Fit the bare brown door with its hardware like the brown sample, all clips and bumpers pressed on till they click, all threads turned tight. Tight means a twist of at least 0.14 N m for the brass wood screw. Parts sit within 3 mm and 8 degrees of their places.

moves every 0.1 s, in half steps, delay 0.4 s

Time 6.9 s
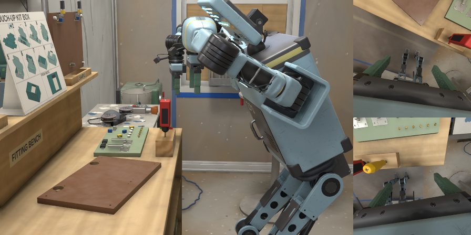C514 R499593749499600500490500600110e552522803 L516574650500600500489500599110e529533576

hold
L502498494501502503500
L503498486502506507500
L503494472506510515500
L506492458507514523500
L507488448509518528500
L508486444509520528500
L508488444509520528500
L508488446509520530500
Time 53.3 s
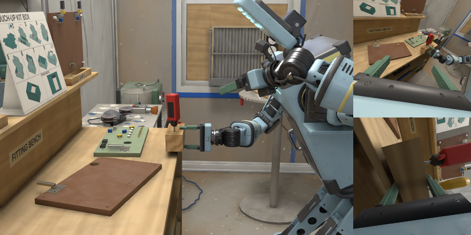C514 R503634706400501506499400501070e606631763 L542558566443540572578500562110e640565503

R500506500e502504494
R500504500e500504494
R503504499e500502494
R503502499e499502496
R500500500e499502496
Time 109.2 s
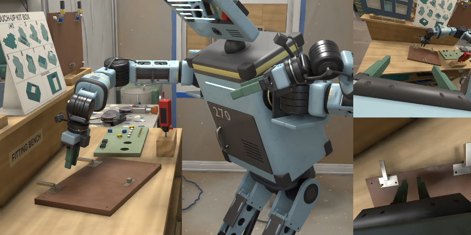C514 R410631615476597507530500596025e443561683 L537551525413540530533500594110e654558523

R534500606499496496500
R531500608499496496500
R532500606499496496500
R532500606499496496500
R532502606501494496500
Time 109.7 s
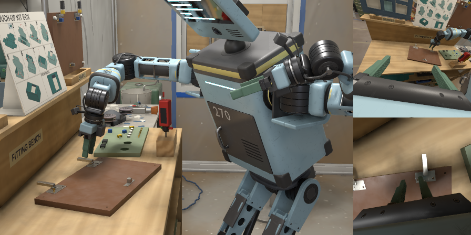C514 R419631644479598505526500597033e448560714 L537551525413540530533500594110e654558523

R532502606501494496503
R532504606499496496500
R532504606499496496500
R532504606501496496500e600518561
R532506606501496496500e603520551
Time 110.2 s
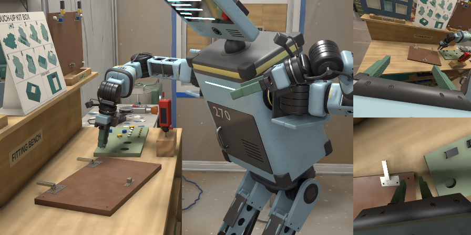C514 R428631674482598504521500598033e466563742 L537551525413540530533500594110e654558523

R532506606499496496500e606518544
R530504605499496496500e602516536
R532506606501496496500e597514524
R532508606501496496500e595506519
R532506606499496496500e589502513
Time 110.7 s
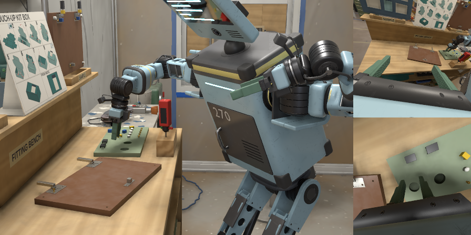C514 R437633703485599503517500599036e493567761 L537551525413540530533500594110e654559523

R530504605499496497500e578504505
R530506605501496498500e567500501
R532506606501494496500e561498499
R530504605501494496500e549498498
R530506601501496496500e539500496
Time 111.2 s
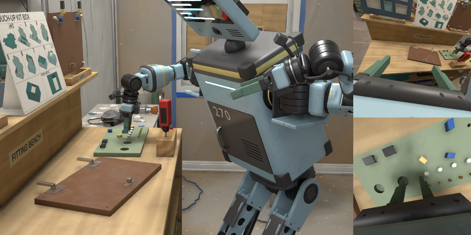C514 R446634732489599501513500599036e520570767 L537551525413540530533500594110e654558523

R525504584501498498500e528500497
R519502563501498498500
R511502542
R506502525501498498500
R504500512
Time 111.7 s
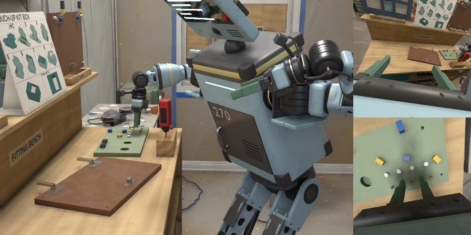C514 R455636761492600501509500600036e535570767 L537551525413540530533500594110e654558523

R501500504
hold
hold
R500500500
hold
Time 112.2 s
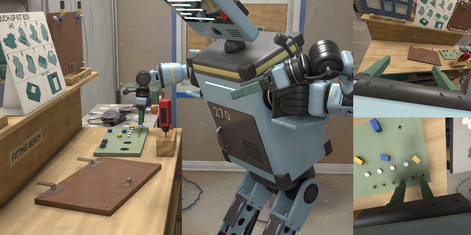C514 R458636772493600500507500600036e538570767 L537551525413540530533500594110e654558523

hold
R502512501500500500487
R501524503500500500484
R501528503
R500526500
R500518500e503512499
R500510500
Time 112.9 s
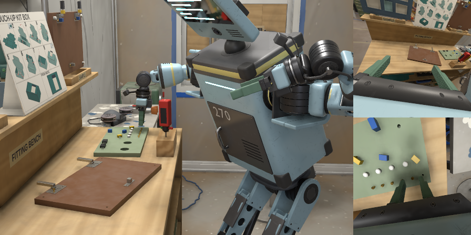C514 R459638772493600501507500600028e538570767 L537551525413540530533500594110e654558523

hold
R500502500
R500500500500500500481
R500500500
hold
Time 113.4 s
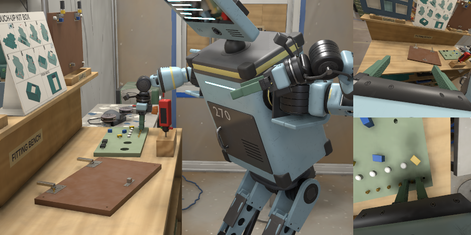C514 R459643772493600501507500600020e537572767 L537551525413540530533500594110e654558523

hold
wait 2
R500484500
R499466496
R495450477500502500500
R488442454
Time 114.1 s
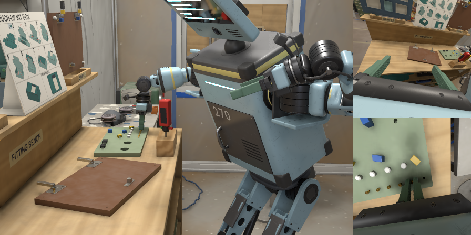C514 R459643772493600501507500600008e537572767 L537551525413540530533500594110e654558523

R478460427500502500500e482498502
R472486408500504500500
R469500399500506500500
R469502397
R469502397498504499500e437504500
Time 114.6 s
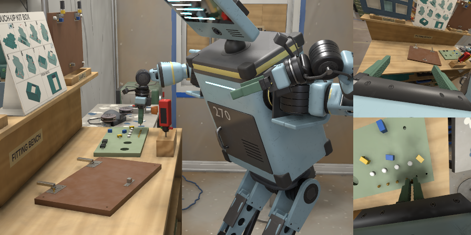C514 R457633767493600501508500600008e537568767 L537551525413540530533500594110e654558523

R469500397498506499500e429506497 Le500500500
R469500397e420502492
R469498399500504500500
R471502397500506500500
R469498397
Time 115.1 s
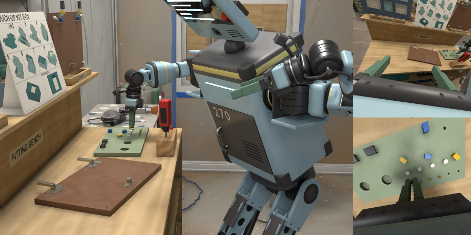C514 R449632740493600501512500599008e524568767 L537551525413540530533500594110e654559523

R470502399500504500500
R470502399500506500500
R469500399
R469500397498504499500
R471500397498504499500e408482435
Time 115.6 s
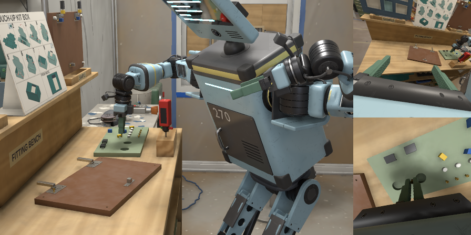C514 R440631712493600502516500599008e500567763 L537551525413540530533500594110e654559523

R469500399500504500500
R469498399499506502500
R471502397
R469498397500504500500
R469500399500504500500
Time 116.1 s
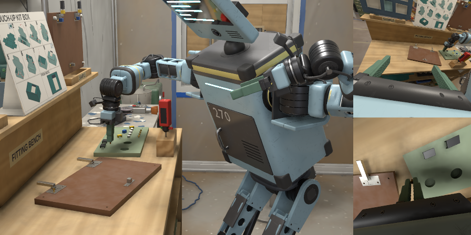C514 R432632684494600502521500598008e473564748 L537551525413540530533500594110e654559523

R469500399497504501500e450492405
R471500397497504501500
R470500399500506500500
R470502399
R469500397499504502500
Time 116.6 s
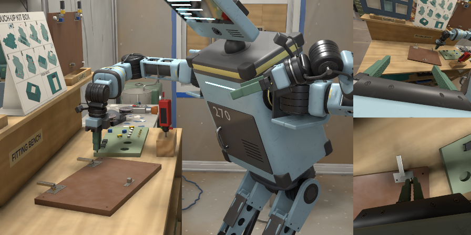C514 R423631655493600503525499597008e453562724 L537551525413540530533500594110e654558523

R469500397499504502500e485502394
R469500399499504502500e492502392
R469500399499504502500e501508391
R472504406500504500500e508514393
R475508418500504500500e517516405
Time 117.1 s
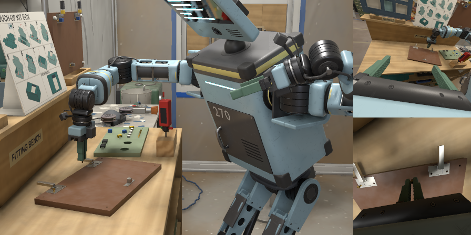C514 R414632627494600502529500596008e444562697 L536551525413540530533500594110e654558523

R484520446e515518436
R490526473497502501500
R496526492
R499514497
hold
